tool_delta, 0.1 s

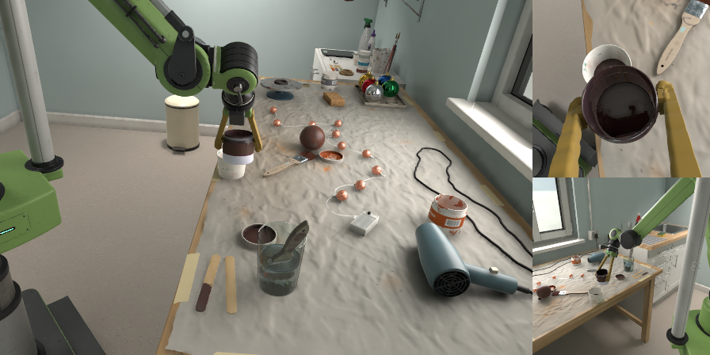R -40 410 919, 0 85 52, 100 0 0, 81. Camera 530, 3 48 88, 100 -7 0

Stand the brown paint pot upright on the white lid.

R480513489494513508494
